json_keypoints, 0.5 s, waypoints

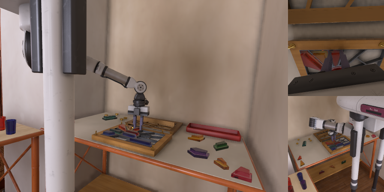R 712 -109 36, 0 0 -100, 5 -100 0, 23. Base. Camera -113 -375 297, 96 28 -10, 29 -96 6
{"arm": {"points": [712.0, -108.8, 156.1, 711.2, -87.4, 36.1, 713.1, -130.9, 36.2]}, "base": [0.0, 0.0, 0.000]}

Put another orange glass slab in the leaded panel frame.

{"arm": {"points": [711.9, -108.8, 156.2, 710.7, -80.0, 36.1, 713.4, -138.3, 36.2]}, "base": [0.2, 0.0, 0.000]}
